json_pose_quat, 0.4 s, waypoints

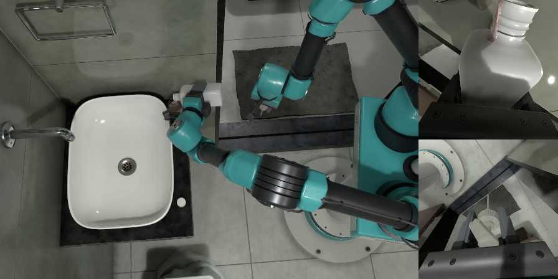R 484 -154 819, 0 0 -100, 97 -26 1, 33. L 694 -130 885, -15 -91 -38, 23 -41 89, 64. Camera 576 433 2077, 6 -32 -94, -99 -15 -1
{"right": {"position": [0.484, -0.154, 0.819], "rotation": [0.003, 0.794, 0.607, 0.001], "gripper": 0.033}, "left": {"position": [0.694, -0.130, 0.885], "rotation": [0.542, 0.829, 0.055, -0.125], "gripper": 0.064}}

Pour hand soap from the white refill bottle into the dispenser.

{"right": {"gripper": 0.029}, "left": {"position": [0.695, -0.130, 0.887], "rotation": [0.543, 0.827, 0.060, -0.135], "gripper": 0.061}}
